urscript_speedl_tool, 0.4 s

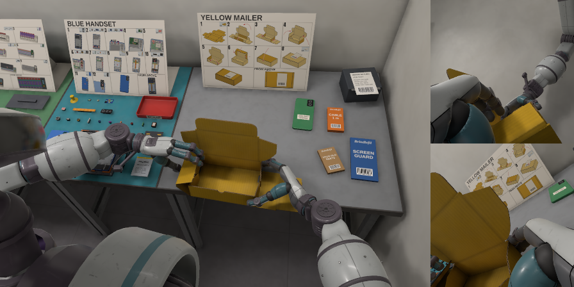R 32 946 558, -92 33 21, 23 0 97, 119, tips 21 -18 149, 30 131 151, 6 130 154. L -176 919 615, 72 67 -18, -65 74 16, 81, tips 21 -7 153, 30 -109 154, 6 -109 154. Base. Camera 986, -8 79 60, 99 10 0

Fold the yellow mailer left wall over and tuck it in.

speedl(in_tool([0.000, 0.000, 0.000, 0.00, 0.00, 0.00]), a=5) # right
rq_move(12) # right
set_thumb([0.000, 0.000, 0.000]) # right
set_index([0.000, -0.002, -0.002]) # right
set_middle([0.000, 0.000, 0.000]) # right
speedl(in_tool([0.033, 0.001, -0.017, -0.25, -0.04, -0.02]), a=5) # left
rq_move(58) # left
set_thumb([0.000, 0.015, 0.000]) # left
set_index([0.000, -0.014, 0.000]) # left
set_middle([0.000, -0.014, 0.000]) # left
set_base([0.000, 0.000, 0.000])
